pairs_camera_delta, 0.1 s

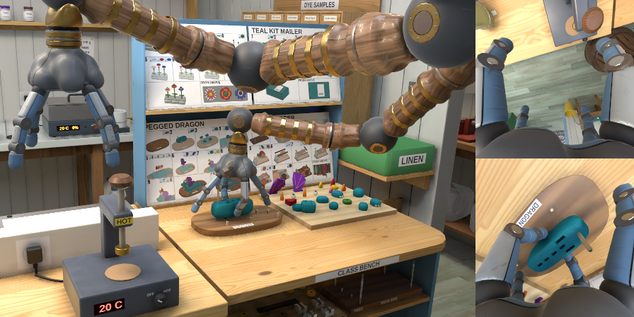R -17 156 1631, -9 97 23, -48 -24 84, 46, tips 0 -33 179, 132 0 168, 0 32 178, -131 0 168. L -309 -20 936, -4 97 26, 54 -20 82, 195, tips 0 110 179, 110 0 179, 0 -110 179, -110 0 179. Base. Camera 1490, 4 -97 -26

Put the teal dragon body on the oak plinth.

R: position x=+0 y=-10 z=-2 rotation rx=+0.0 ry=+0.0 rz=+0.0 grip=-14 thumb thumb_x=+0 thumb_y=+3 thumb_z=-1 index index_x=+0 index_y=+0 index_z=+0 middle middle_x=+0 middle_y=-2 middle_z=-1 ring ring_x=+0 ring_y=+0 ring_z=+0 | L: position x=+0 y=+0 z=+0 rotation rx=+0.0 ry=+0.0 rz=+0.1 | base forward=+0 left=+0 turn_left=+0.0
